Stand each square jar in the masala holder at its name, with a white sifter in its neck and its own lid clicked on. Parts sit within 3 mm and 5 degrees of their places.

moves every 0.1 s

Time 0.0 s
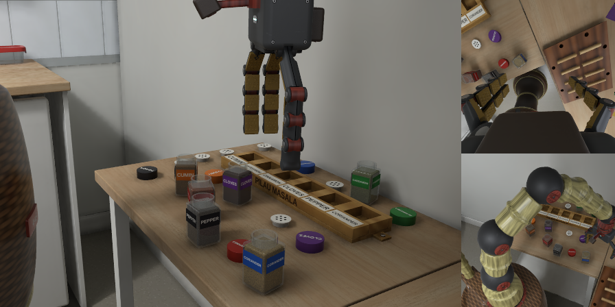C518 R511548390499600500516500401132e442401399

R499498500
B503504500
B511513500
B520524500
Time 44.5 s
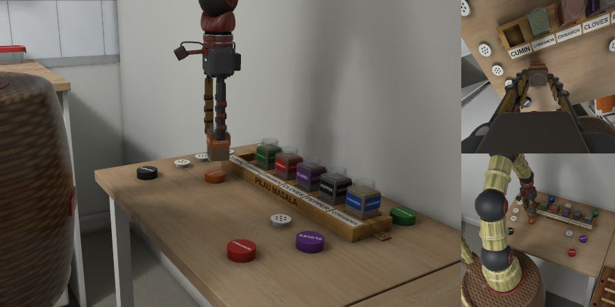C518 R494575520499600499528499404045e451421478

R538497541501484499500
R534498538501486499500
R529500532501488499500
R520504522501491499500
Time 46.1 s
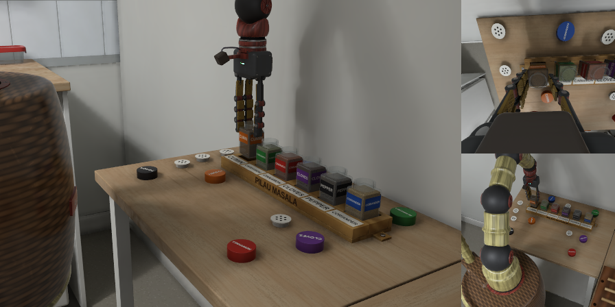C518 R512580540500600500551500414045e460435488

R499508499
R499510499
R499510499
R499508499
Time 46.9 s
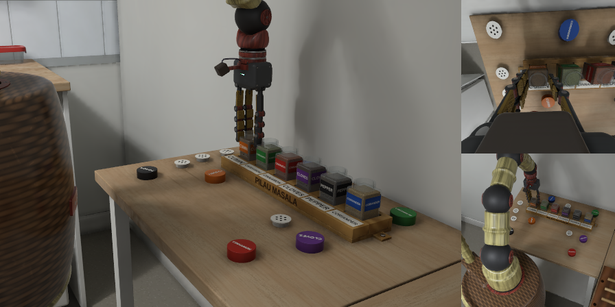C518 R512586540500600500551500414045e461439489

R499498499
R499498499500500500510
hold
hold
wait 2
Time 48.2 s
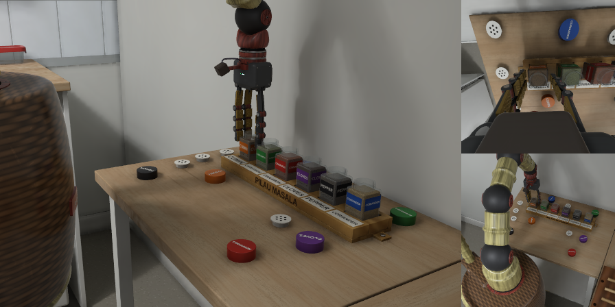C518 R512585539500600500551500414056e461438489

R498461503
R494456506
R488461517
R481477527
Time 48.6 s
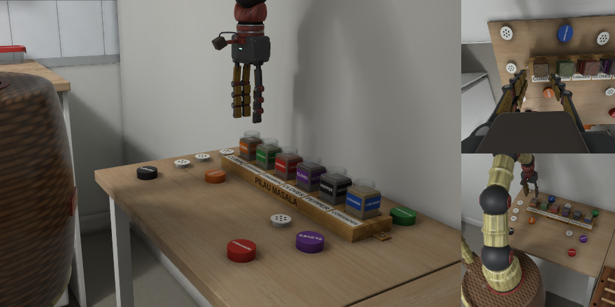C518 R510570543500600500551500414052e456429487

R478504532
R478526533
R479539530
R480540528
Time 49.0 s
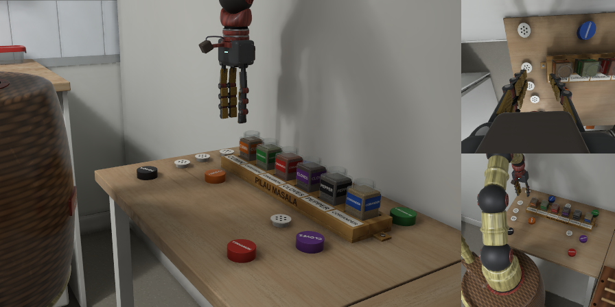C518 R502577556500600499551499414053e453437496

R484537521
R488533514
R494526507
R496518503
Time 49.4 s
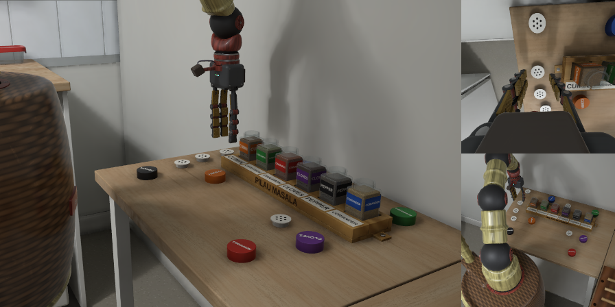C518 R497591563500600499551499414053e453448503

R499508500
R499502499
hold
hold
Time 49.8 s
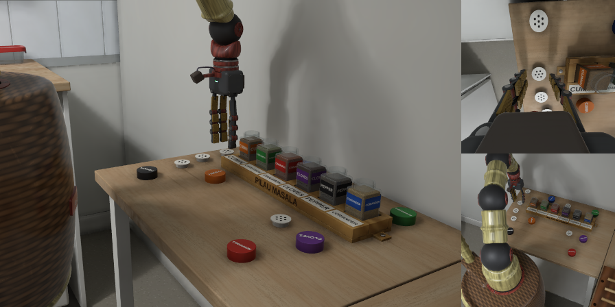C518 R497594563500600500551500414053e453450503

R500506498
R501513497
R500514496
R500507499501500500482
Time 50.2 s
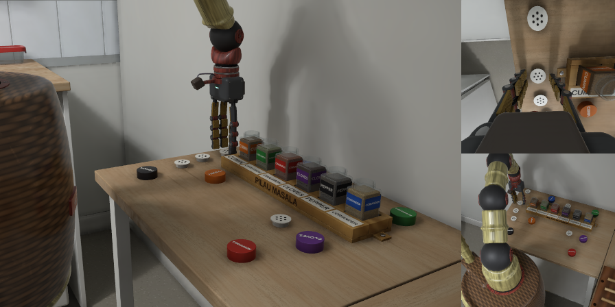C518 R497599563500600500551500414053e454453504

R499502499
hold
R499498499
hold
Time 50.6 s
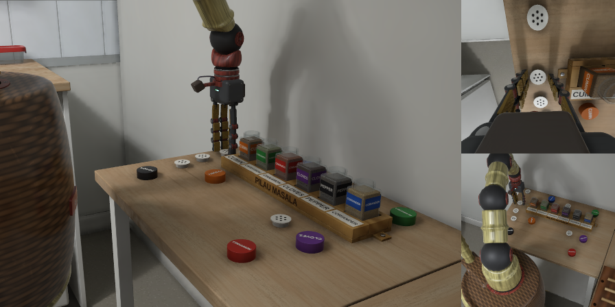C518 R497600563500600500551500414043e454453504

hold
hold
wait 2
R499490498
R500481498
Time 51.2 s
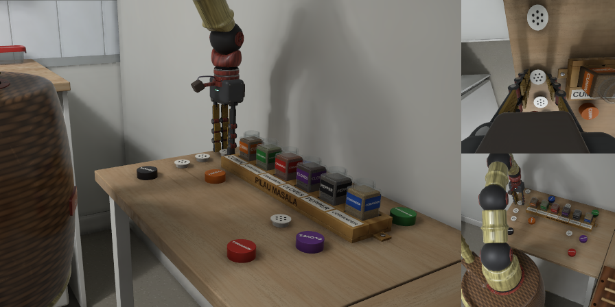C518 R497599563500600500551500414037e454453504

R501466497
R502457494
R506448488
R511448481
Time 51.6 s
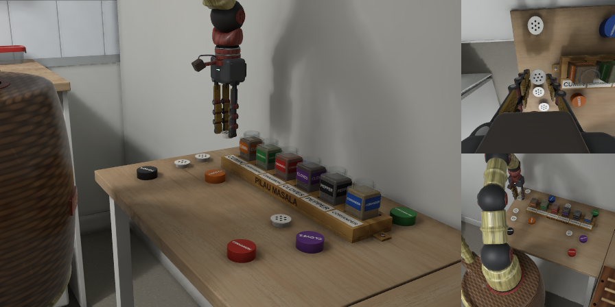C518 R498584561500600501551501414037e452441499

R519459469
R525474460
R526489457
R523497463
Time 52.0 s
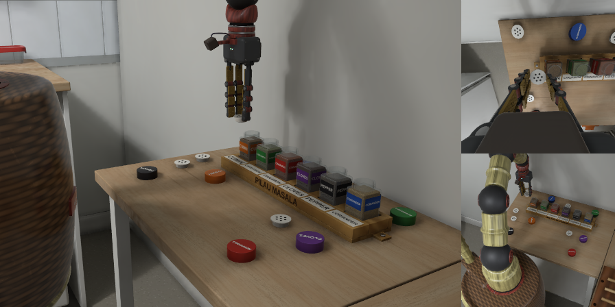C518 R507572547500600501551501414037e455431489

R515504473
R509506483
R503504492
R500501496
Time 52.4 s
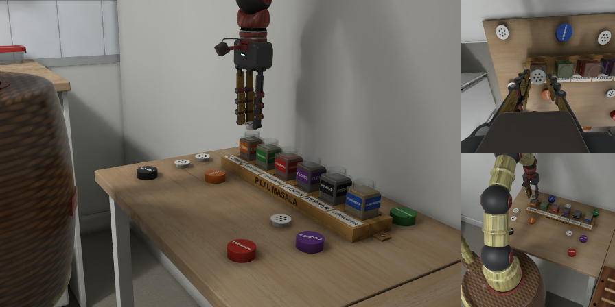C518 R512575539499600501551501414037e458432486

hold
hold
hold
R500500499
R500502499
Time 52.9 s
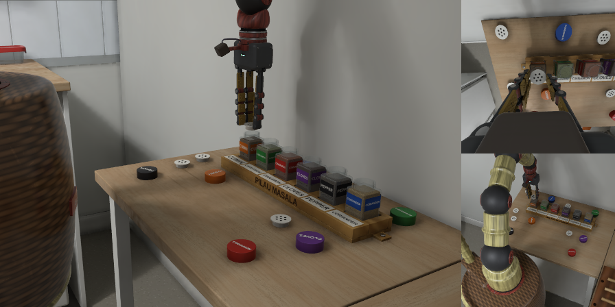C518 R512575539500600500551500414037e458432486

R499504499
R499503499
R499504499
R499503499
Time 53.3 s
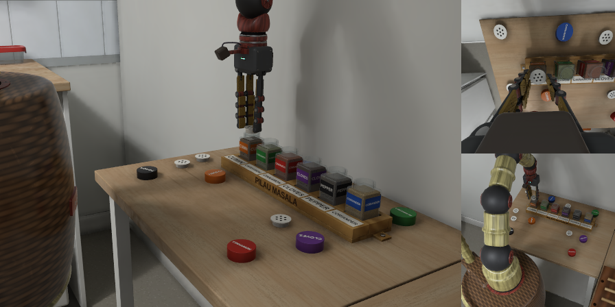C518 R512577539500600500551500414037e459433487

R499503499
R499501499
R499500499
hold
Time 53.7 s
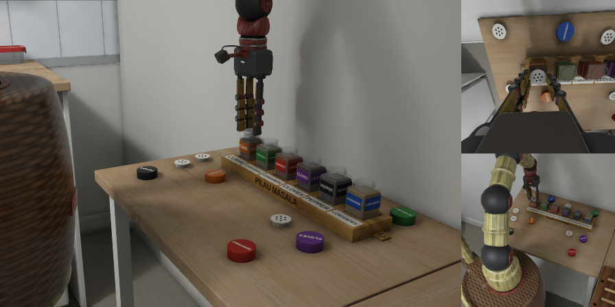C518 R512579539500600500551500414037e459434487

hold
R499498499500500500512
hold
hold
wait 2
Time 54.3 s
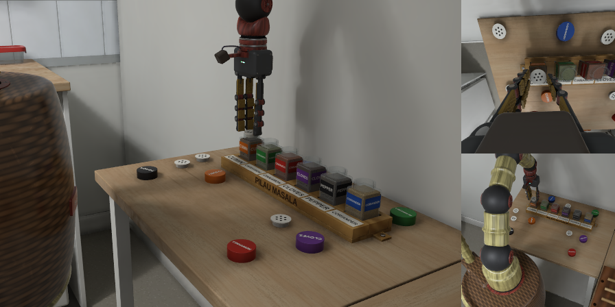C518 R512579540499600500551500414044e459434487

hold
hold
hold
R497488500
R492478502500500499504
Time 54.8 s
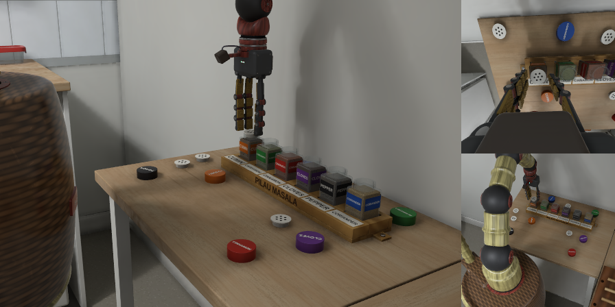C518 R512578539499600500551500414049e459434487

R478476509
R462487514
R453502519
R452514520
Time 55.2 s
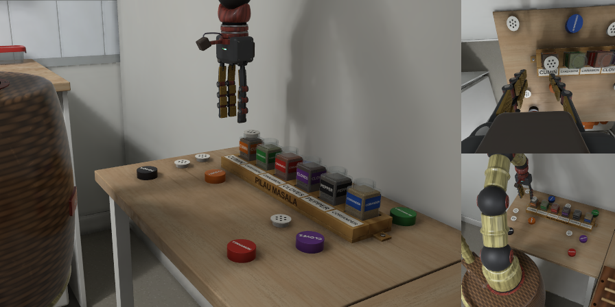C518 R500573545501600500551500414053e451428489

R455526519500500501500
R460532517
R469535511
R479533507
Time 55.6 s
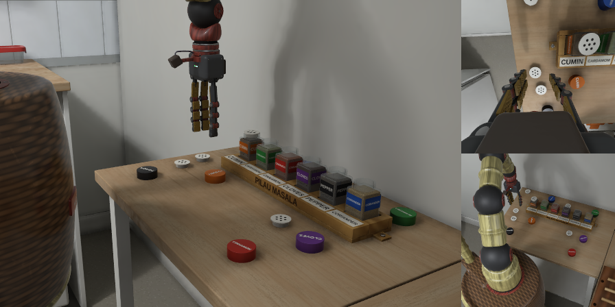C518 R484585552500600499551499414053e446435497

R490527502
R496518501
R499509499
hold
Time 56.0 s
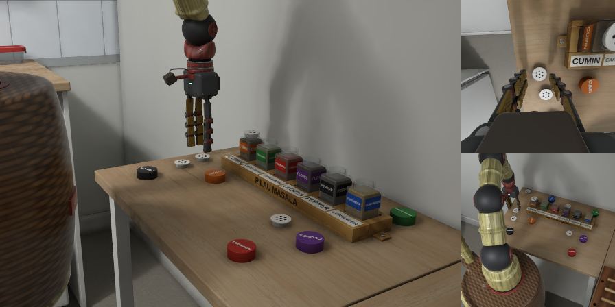C518 R481594553500600500551500414053e446441500

hold
hold
hold
R500506497
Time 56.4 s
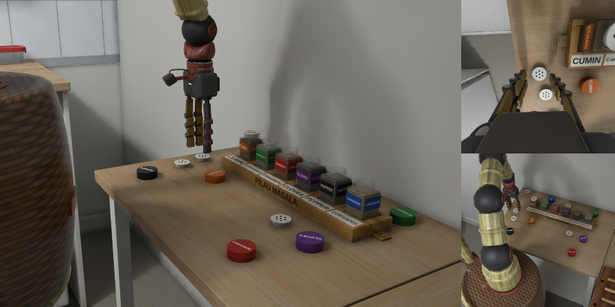C518 R481594553500600500551500414053e446441500

R501513496
R500514496
R501507499500500500481
R499502499
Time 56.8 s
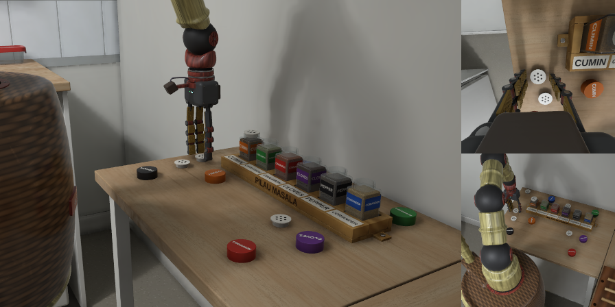C518 R482599553500600500551500414053e447444501

hold
hold
hold
hold
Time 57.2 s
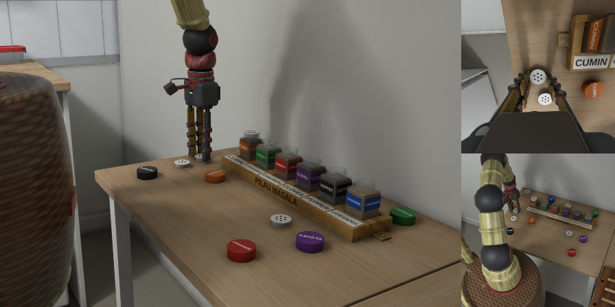C518 R482599552500600500551500414037e447445502

hold
hold
hold
R500491499
R500482498
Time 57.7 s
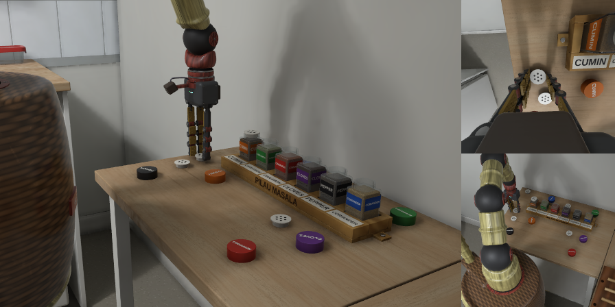C518 R482598553500600500551500414037e447444501

R503469496
R507460493
R515454488
R523455482
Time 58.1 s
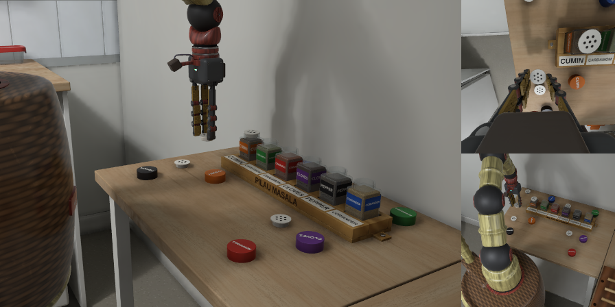C518 R486583549500600500551500414037e446434496

R531462476
R537470472
R541479468
R543486467
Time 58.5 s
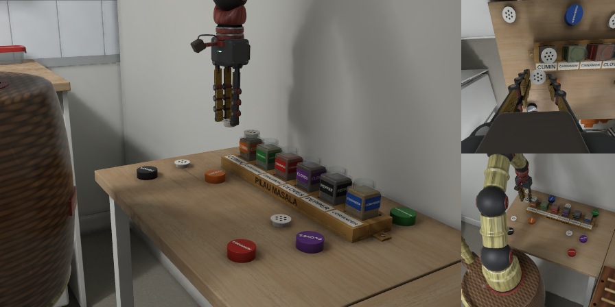C518 R501572538499600500551501414037e451426486

R544489467
R542492467
R538497470
R531503475
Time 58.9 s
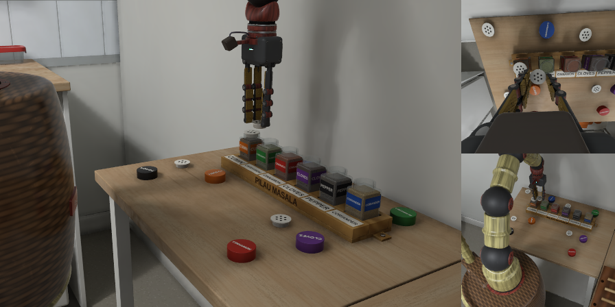C518 R517571526499600500551501414037e460426479

R519509484
R509511491
R502508496
hold
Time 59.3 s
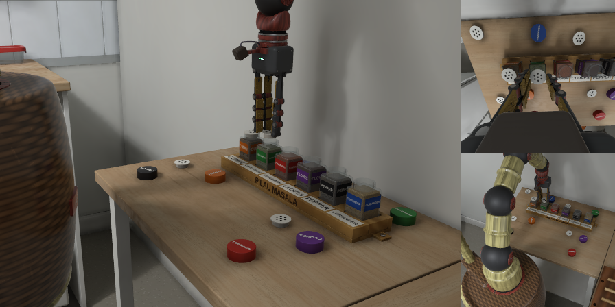C518 R522575523499600500551500414037e464430478

hold
hold
hold
R499500500
R499502500
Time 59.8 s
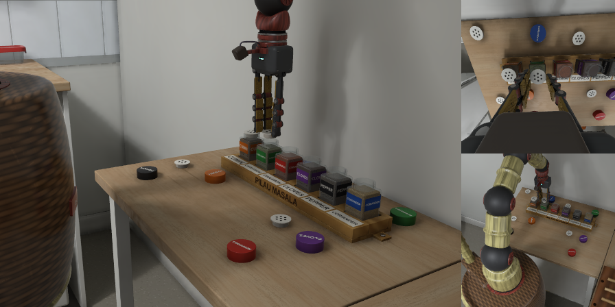C518 R521575523500600500551500414037e464430478

R499504500
R499504499
R499504499
R499504499
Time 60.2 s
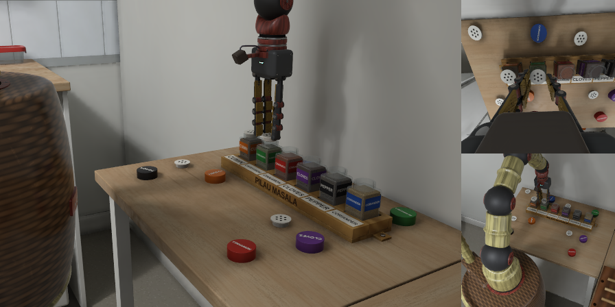C518 R522577523500600500551500414037e464432478

R499503499
R499502499
R499500499
hold
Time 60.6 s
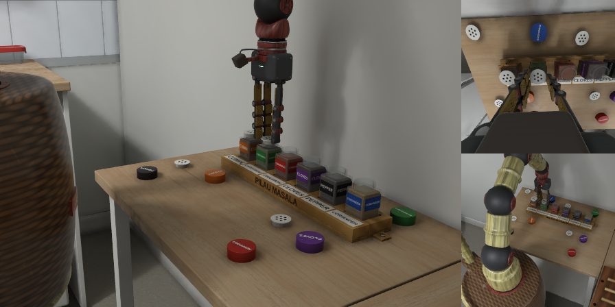C518 R521579523500600500551500414037e465433479

hold
R499498499500500499512
hold
hold
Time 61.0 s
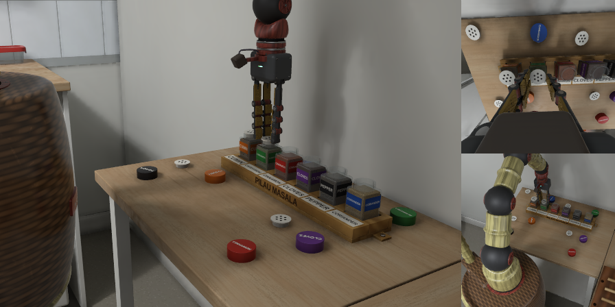C518 R521579523500600500551500414037e465432479

hold
hold
hold
hold
hold
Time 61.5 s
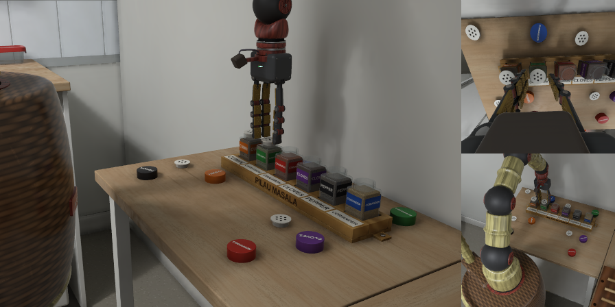C518 R521579523500600500551500414049e465432479

R499486501
R499476507501500500504
R500473523502500498500
R498484538502500497500
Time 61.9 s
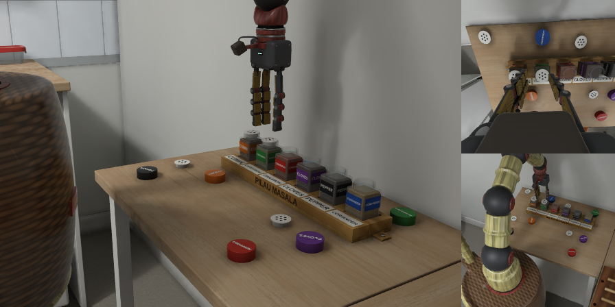C518 R521572529502600501551500414049e462429479

R499499551502500496500
R500513556503500496500
R499523555503500495500
R499524554504500495500
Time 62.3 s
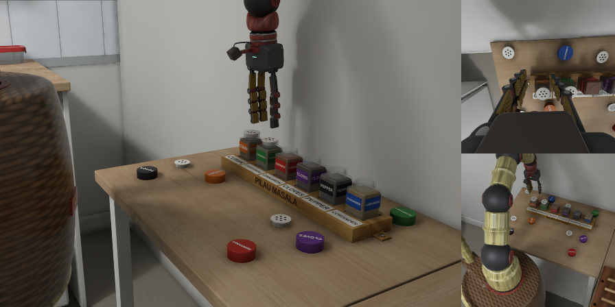C518 R522578551508600504551499414053e461438490

R499524554504500495500
R499524552503500496500
R499525545
R499524536
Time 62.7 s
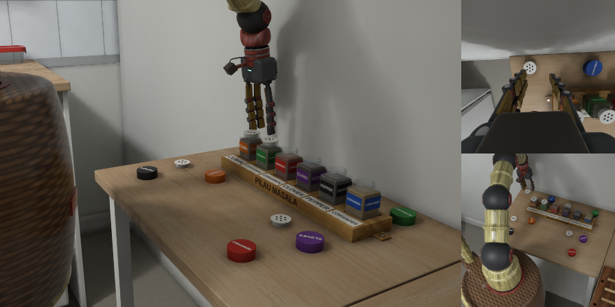C518 R522588571511599506551499414053e460453501

R499521522502500499500
R499516511
R500507503
hold
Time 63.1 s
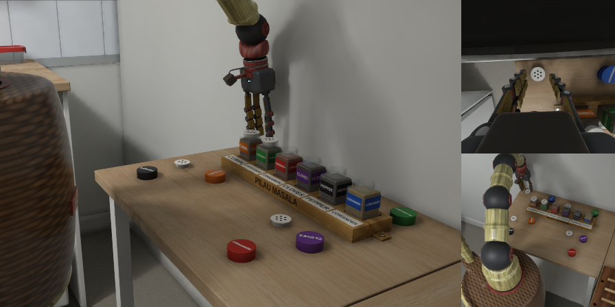C518 R522594576512599507551500414053e460462505

R499498499
hold
hold
R500506499
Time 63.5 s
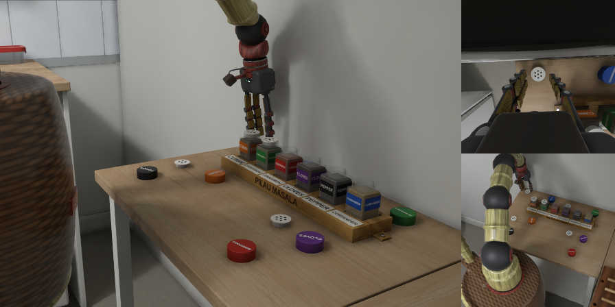C518 R522594576512599507551500414053e460462505

R501513499
R500514499
R500508500500500500481
R499502499
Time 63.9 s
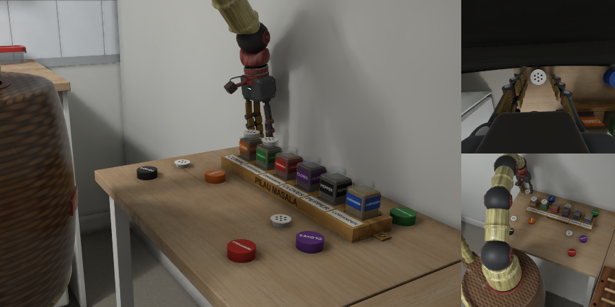C518 R522600577512599507551500414053e461466506

hold
hold
hold
hold
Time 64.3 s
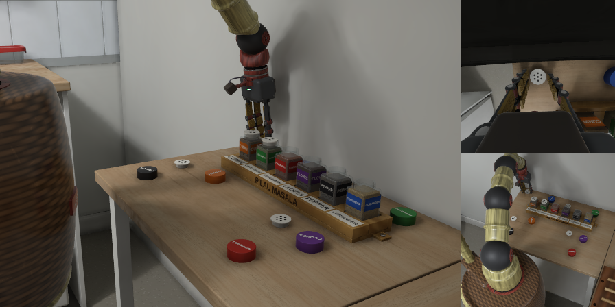C518 R522600576512599507551500414041e461466506

hold
R499498499
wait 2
R499490498
R499481496
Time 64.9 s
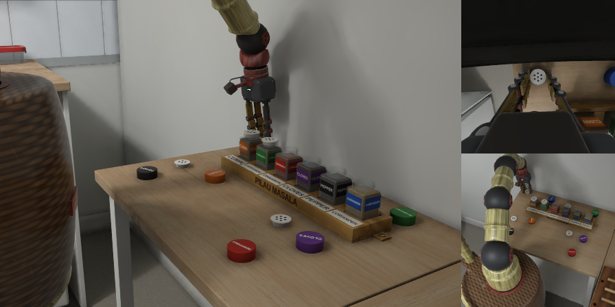C518 R522599576512599507551500414037e461466506

R501467490
R501460482
R504456470
R504460458
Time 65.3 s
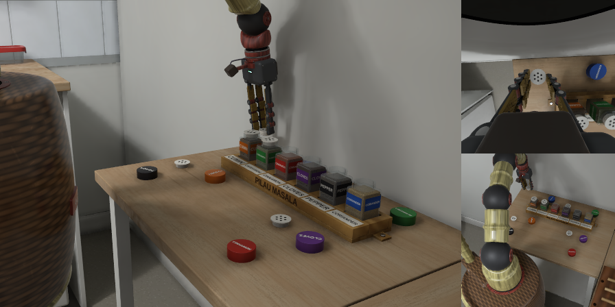C518 R523585570513599508551500414037e460452501

R505468448
R506474444
R507482442
R507486441
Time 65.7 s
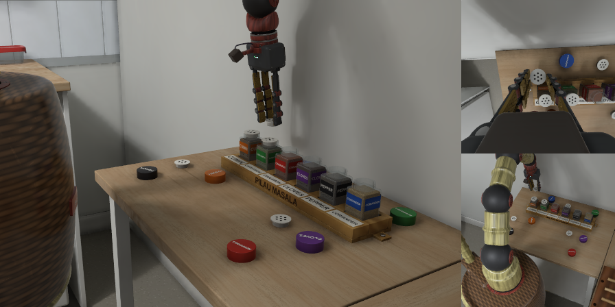C518 R525575549512599508551501414037e461436488

R506489440
R506489439
R506490439
R506491441
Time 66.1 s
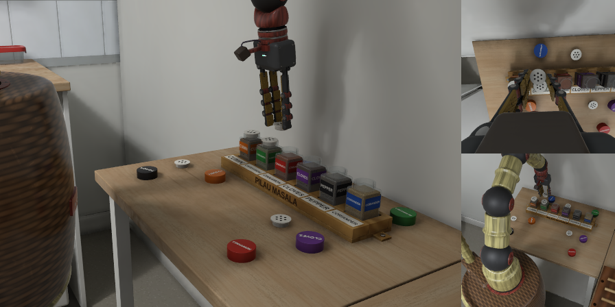C518 R528572525512599508551501414037e462427475

R506496447
R505502456
R503508472
R500512485
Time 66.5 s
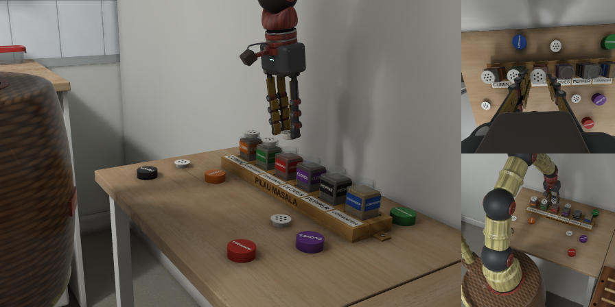C518 R530572508512599508551501414037e464424467

R500508495
hold
hold
hold
